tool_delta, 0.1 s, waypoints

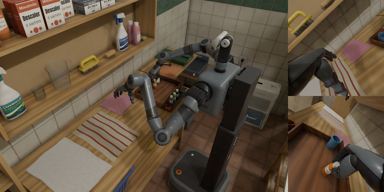R 87 1057 1539, 0 100 0, -81 0 -59, 14, tips 17 32 123, 25 63 125, 6 62 124, -13 40 61. L -123 885 1090, 0 100 0, 77 0 -64, 96, tips 17 13 122, 29 -106 123, 6 -107 125, -18 -107 121. Base. Camera 1969, 0 62 78, 100 0 0

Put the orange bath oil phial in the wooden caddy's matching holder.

R500500499500500500486t501508498i500496499m500496499r500500498 L500500500 B500500500
